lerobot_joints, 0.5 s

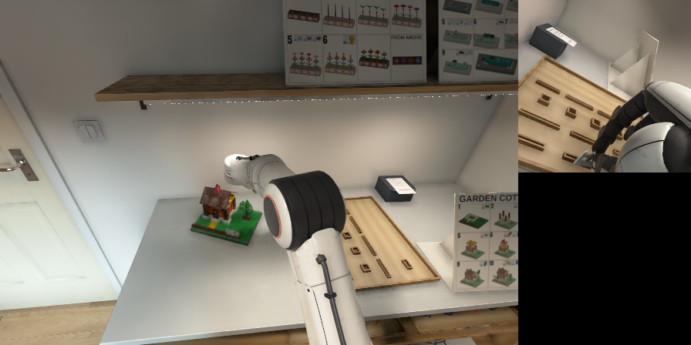R joints -15 36 82 -83 107 94, 663 -44 102, 1 -28 -96, -16 -95 28, 0, tips 24 71 172, 31 88 176, 8 52 103, -13 47 96, -28 49 86. Torso joints 417. Base. Camera 31 149 705, 84 -7 -54, -9 -100 0
{"j1.pos": -14.8, "j2.pos": 35.7, "j3.pos": 82.2, "j4.pos": -82.6, "j5.pos": 107.3, "j6.pos": 94.3, "grip.pos": 0, "thumb_x.pos": 24.4, "thumb_y.pos": 70.9, "thumb_z.pos": 172.0, "index_x.pos": 31.1, "index_y.pos": 88.2, "index_z.pos": 176.2, "middle_x.pos": 8.3, "middle_y.pos": 51.7, "middle_z.pos": 102.5, "ring_x.pos": -13.0, "ring_y.pos": 46.8, "ring_z.pos": 95.6, "little_x.pos": -28.0, "little_y.pos": 48.9, "little_z.pos": 85.8, "t1.pos": 417.4, "forward.pos": 0.0, "left.pos": 0.0, "turn_left.pos": 0.0}

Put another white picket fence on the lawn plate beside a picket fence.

{"j1.pos": -25.3, "j2.pos": 29.1, "j3.pos": 89.0, "j4.pos": -82.4, "j5.pos": 97.8, "j6.pos": 93.2, "grip.pos": 0, "thumb_x.pos": 27.0, "thumb_y.pos": 81.6, "thumb_z.pos": 167.4, "index_x.pos": 30.2, "index_y.pos": 78.6, "index_z.pos": 172.9, "middle_x.pos": 8.4, "middle_y.pos": 50.8, "middle_z.pos": 102.3, "ring_x.pos": -13.4, "ring_y.pos": 47.0, "ring_z.pos": 95.4, "little_x.pos": -27.0, "little_y.pos": 49.2, "little_z.pos": 85.6, "t1.pos": 417.4, "forward.pos": 0.0, "left.pos": -0.1, "turn_left.pos": 0.0}
